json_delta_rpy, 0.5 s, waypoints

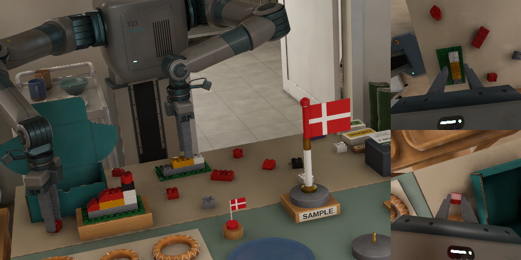R 675 -492 20, 0 -1 -100, -84 54 0, 30. L 540 -58 70, 1 0 -100, 99 -12 1, 50. Base. Camera 2251 -619 832, -88 31 -36, 37 92 -10

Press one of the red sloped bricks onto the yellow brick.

{"right": {"position": {"x": 11.2, "y": 7.8, "z": 44.8}, "rotation": {"roll": 0.1, "pitch": 0.1, "yaw": 0.8}, "grip": 0.16}, "left": {"position": {"x": 35.7, "y": 131.0, "z": 8.3}, "rotation": {"roll": -0.2, "pitch": 0.3, "yaw": -1.7}}}
